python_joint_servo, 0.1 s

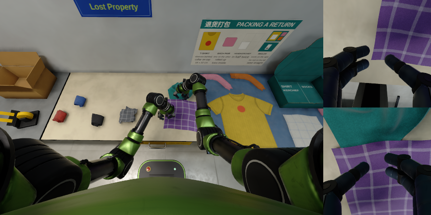R joints -1 20 75 39 -86 96, 614 -143 878, 8 -1 -100, -11 -99 0, 23, tips 0 -20 145, 12 19 147, -12 20 147. L joints -27 5 97 34 -85 117, 447 -29 888, -1 4 -100, -5 -100 -4, 23, tips 0 20 145, 12 -20 147, -12 -19 147. Torso joints 708. Base. Head 0 62. Camera 98 -1 1694, 47 0 -88, 0 -100 0
right.servo_j([-0.017, 0.348, 1.307, 0.687, -1.497, 1.668])
right.gripper.move(0.023)
right.move_thumb(0.000, -0.020, 0.145)
right.move_index(0.012, 0.019, 0.147)
right.move_middle(-0.012, 0.020, 0.147)
left.servo_j([-0.468, 0.090, 1.691, 0.600, -1.491, 2.037])
left.gripper.move(0.023)
left.move_thumb(0.000, 0.020, 0.145)
left.move_index(0.012, -0.020, 0.147)
left.move_middle(-0.012, -0.019, 0.147)
torso.move(0.708)
base.move(0.000, 0.000, 0.000)
head.move(0.000, 1.084)

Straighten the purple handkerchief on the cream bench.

right.servo_j([-0.007, 0.348, 1.284, 0.689, -1.501, 1.658])
right.move_middle(-0.012, 0.020, 0.146)
left.servo_j([-0.566, 0.120, 1.625, 0.595, -1.410, 2.081])
head.move(0.003, 1.083)
